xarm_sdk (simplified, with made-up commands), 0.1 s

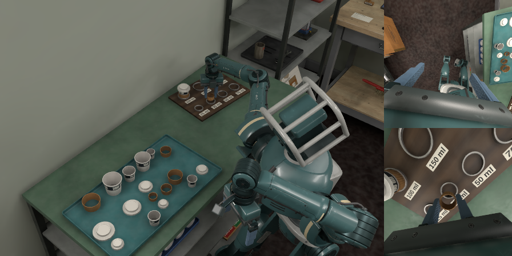R -61 -768 64, 0 0 -100, -95 32 0, 39. L 377 176 428, 0 0 -100, 0 -100 0, 110. Base. Camera 820 736 1422, -34 -66 -67, -90 44 2
right.set_servo_cartesian([-60.9, -768.4, 63.7, -179.9, 0.2, -108.9])
right.set_gripper_position(298)
left.set_servo_cartesian([377.3, 175.7, 428.4, 179.9, -0.1, 0.0])
left.set_gripper_position(850)
base.move(0.0, 0.0, 0.0)

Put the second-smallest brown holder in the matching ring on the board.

right.set_servo_cartesian([-68.5, -776.1, 55.2, -180.0, -0.1, -108.8])
right.set_gripper_position(296)
left.set_servo_cartesian([377.5, 175.8, 428.2, 180.0, -0.1, 0.0])
base.move(-0.3, 0.0, 0.0)
